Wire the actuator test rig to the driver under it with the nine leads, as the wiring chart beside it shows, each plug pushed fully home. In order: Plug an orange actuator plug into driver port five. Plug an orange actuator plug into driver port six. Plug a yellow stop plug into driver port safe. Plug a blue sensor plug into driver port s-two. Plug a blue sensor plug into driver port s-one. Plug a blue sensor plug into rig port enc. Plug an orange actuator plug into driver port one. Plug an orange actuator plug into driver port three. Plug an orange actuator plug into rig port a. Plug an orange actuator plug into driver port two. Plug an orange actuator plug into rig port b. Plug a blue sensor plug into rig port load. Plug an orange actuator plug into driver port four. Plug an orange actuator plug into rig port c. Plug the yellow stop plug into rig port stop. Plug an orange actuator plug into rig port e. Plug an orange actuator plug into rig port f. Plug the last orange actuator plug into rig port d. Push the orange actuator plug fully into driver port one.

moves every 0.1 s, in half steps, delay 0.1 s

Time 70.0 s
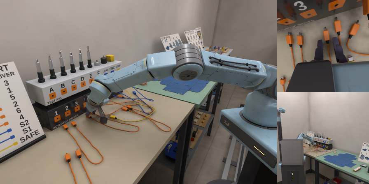C525 R443612429455583534559499581024e540539393

R490518508
R495508503
hold
hold
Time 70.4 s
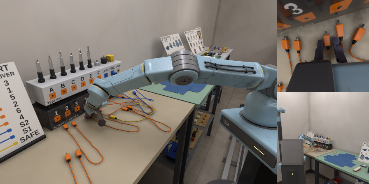C525 R441616431455583534559499581024e538545396

R500500500500500502476
hold
hold
hold
hold
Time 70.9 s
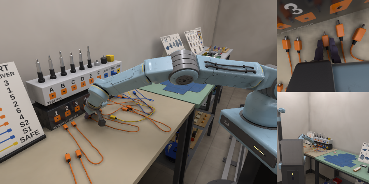C525 R441616431454582533559500581015e539545395

hold
R502496499
R510480492
R518460484
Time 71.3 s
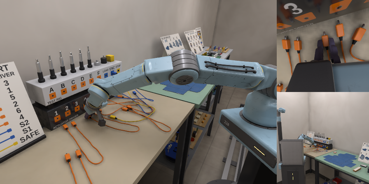C525 R441615431454583533559500581015e539544395

R522442468493498504500
R518436459486498509500
R502446455480498514500
R486464454476498517500
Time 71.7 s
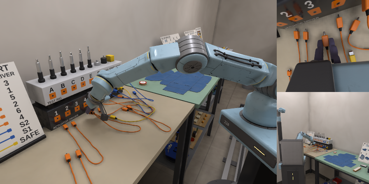C525 R445604425451582528558506581015e543531392

R475478459471498518500
R472482463471498518500
R469492466473498518500
R465502467473498520500
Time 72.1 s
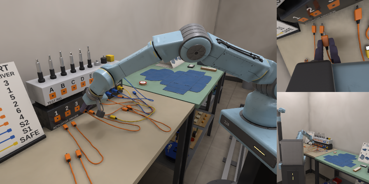C525 R441598415440579512555530578015e545524397

R460512470471498520500
R457518472471496520500
R454522477473496518500
R452522485475498519500
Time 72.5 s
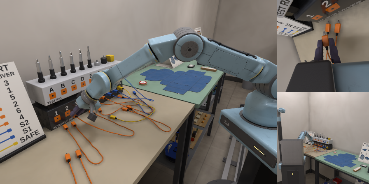C525 R434600409430572497548550572015e541528408

R455518500483500512500
R460514513490500506500
R475510509
R491506504500500502500
